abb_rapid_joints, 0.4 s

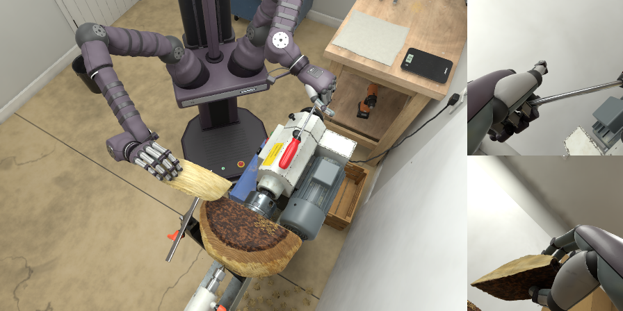R joints 50 29 45 106 -69 -63 16, 721 -236 1319, 78 61 -13, 6 14 99, 26, tips 16 20 139, 23 63 141, 4 59 141, -13 55 136, -28 57 121. L joints 18 3 39 123 -102 61 103, 612 240 1280, 40 34 -85, -74 -42 -52, 0, tips 59 -114 86, 22 -40 57, 5 -38 54, -12 -35 47, -28 -39 49. Torso joints 575. Camera 1102 -148 2053, -47 9 -88, 24 97 -3
T_ROB_R: MoveAbsJ [49.9,29.1,45.3,105.8,-69.5,-63.0,16.2], vmax, fine, tool0;
T_ROB_R: g_MoveTo 26.2;
T_ROB_R: Set_thumb [15.7,20.0,139.4];
T_ROB_R: Set_index [22.5,62.9,141.0];
T_ROB_R: Set_middle [4.3,59.3,141.0];
T_ROB_R: Set_ring [-12.7,54.8,136.3];
T_ROB_R: Set_little [-27.6,57.2,120.8];
T_ROB_L: MoveAbsJ [17.8,3.1,38.9,122.9,-101.8,61.2,103.4], vmax, fine, tool0;
T_ROB_L: g_MoveTo 0.0;
T_ROB_L: Set_thumb [58.8,-113.7,86.1];
T_ROB_L: Set_index [22.3,-40.2,57.5];
T_ROB_L: Set_middle [5.5,-37.7,54.4];
T_ROB_L: Set_ring [-11.6,-35.5,46.6];
T_ROB_L: Set_little [-28.5,-38.7,48.9];
Set_torso [574.7];

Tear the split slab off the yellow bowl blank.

T_ROB_R: MoveAbsJ [49.9,29.2,45.3,105.8,-69.4,-63.2,16.2], vmax, fine, tool0;
T_ROB_R: g_MoveTo 11.6;
T_ROB_R: Set_thumb [21.5,59.2,125.4];
T_ROB_R: Set_index [19.4,38.9,130.2];
T_ROB_R: Set_middle [4.2,48.2,136.2];
T_ROB_R: Set_ring [-12.7,54.7,136.3];
T_ROB_L: MoveAbsJ [18.2,2.8,38.3,126.3,-104.1,60.9,107.1], vmax, fine, tool0;
T_ROB_L: Set_thumb [58.9,-113.7,86.1];
T_ROB_L: Set_index [22.5,-42.2,56.3];
T_ROB_L: Set_middle [5.4,-40.3,53.5];
T_ROB_L: Set_ring [-11.8,-37.7,46.3];
T_ROB_L: Set_little [-28.8,-39.9,48.8];
